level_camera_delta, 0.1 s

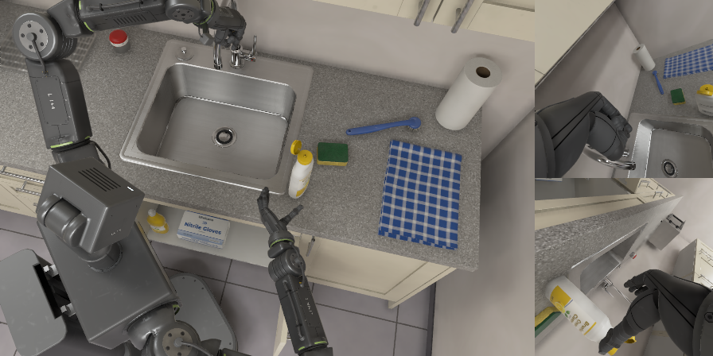R 74 1111 467, 46 15 87, -88 16 44, 81, tips 13 -10 103, 18 89 104, 3 90 105, -11 90 102, -24 88 86. L -57 807 726, 0 100 0, -85 0 -53, 0, tips 18 -38 68, 14 -40 104, 5 -37 62, -9 -34 55, -19 -33 50. Camera 2165, 3 90 43, 100 -3 0

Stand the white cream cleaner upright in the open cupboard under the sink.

R495506500498507519500t500500500r500500500 L500500500t500500500i500499500m500500501r500500500l500500500
